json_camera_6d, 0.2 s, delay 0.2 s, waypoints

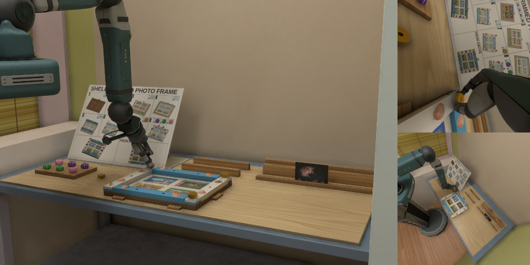R -165 105 1585, 44 88 15, -1 -17 99, 9, tips 15 30 124, 17 64 125, 7 44 69. Base. Camera 1259, -1 -98 -19
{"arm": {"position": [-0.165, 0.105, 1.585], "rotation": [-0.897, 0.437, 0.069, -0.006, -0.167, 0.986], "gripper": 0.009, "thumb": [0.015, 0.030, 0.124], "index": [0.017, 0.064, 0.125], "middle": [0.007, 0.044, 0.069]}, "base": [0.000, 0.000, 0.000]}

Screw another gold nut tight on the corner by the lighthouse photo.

{"arm": {"position": [-0.163, 0.105, 1.585], "rotation": [-0.858, -0.060, 0.511, 0.514, -0.137, 0.847], "gripper": 0.000, "thumb": [0.019, 0.061, 0.111], "index": [0.020, 0.034, 0.111], "middle": [0.007, 0.044, 0.064]}, "base": [0.000, 0.000, 0.001]}
